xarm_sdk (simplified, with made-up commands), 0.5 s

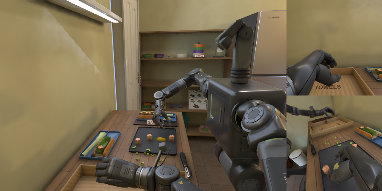R 257 -303 945, -51 48 -71, 69 72 0, 27, tips 15 18 124, 15 77 125, 6 44 74, -10 41 66, -22 39 60. L 487 181 1003, 58 -58 -57, -79 -22 -58, 29, tips 15 -25 125, 21 -69 126, 4 -69 125, -12 -70 121, -27 -72 109. Base. Camera 334 699 1404, 6 -96 -26, -100 -5 -2
right.set_servo_cartesian([257.3, -303.0, 944.7, -179.9, -44.5, 136.4])
right.set_gripper_position(242)
right.move_thumb(14.7, 17.8, 124.2)
right.move_index(15.2, 76.6, 125.5)
right.move_middle(6.3, 43.6, 74.0)
right.move_ring(-9.8, 40.6, 66.0)
right.move_little(-21.6, 39.4, 59.9)
left.set_servo_cartesian([486.8, 180.8, 1003.3, -134.7, -35.5, -105.0])
left.set_gripper_position(259)
left.move_thumb(14.9, -24.7, 124.6)
left.move_index(20.8, -69.2, 125.5)
left.move_middle(4.4, -68.8, 125.4)
left.move_ring(-12.4, -69.7, 121.2)
left.move_little(-26.9, -71.9, 109.2)
base.move(0.0, 0.0, 0.0)

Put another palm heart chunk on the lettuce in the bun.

right.set_servo_cartesian([228.7, -274.4, 899.8, -179.8, -44.6, 136.3])
right.set_gripper_position(255)
right.move_thumb(14.8, 17.1, 124.2)
right.move_index(15.3, 77.0, 125.5)
right.move_middle(6.3, 43.7, 73.3)
right.move_ring(-9.8, 40.7, 65.4)
right.move_little(-21.4, 39.5, 60.0)
left.set_servo_cartesian([486.5, 181.1, 1003.4, -134.7, -35.5, -104.9])
left.set_gripper_position(261)
left.move_thumb(14.8, -24.8, 124.6)
left.move_middle(4.4, -68.5, 125.4)
left.move_ring(-12.4, -68.8, 121.2)
left.move_little(-27.0, -72.0, 109.2)
